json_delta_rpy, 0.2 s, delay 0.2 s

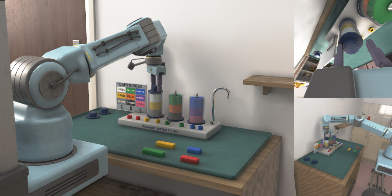R 755 85 158, 1 -1 -100, -61 -79 0, 52. Base. Camera -558 -664 445, 84 50 -22, 51 -86 0

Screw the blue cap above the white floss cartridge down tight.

{"arm": {"position": {"x": 2.3, "y": 3.7, "z": 2.0}}}
